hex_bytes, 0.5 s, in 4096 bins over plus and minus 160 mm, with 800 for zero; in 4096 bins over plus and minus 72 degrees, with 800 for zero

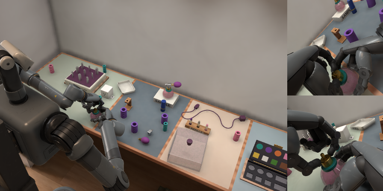R -243 1201 1105, -84 46 31, 35 1 94, 60, tips 16 9 123, 27 84 125, 6 87 124, -13 40 64. L -246 1161 1111, 0 100 0, -70 0 -71, 9, tips 18 -28 107, 25 -63 109, 6 -43 73, -13 -40 64. Base. Camera 1230, 2 68 73, 100 -3 0

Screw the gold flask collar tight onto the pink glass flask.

80080080080080080086F8018127FA7F37E28028007E18007FF8077C37FE7EC7F77F9801908FFF8047EB7F18018237F38007FF7CD7FF7FF7C6800800800
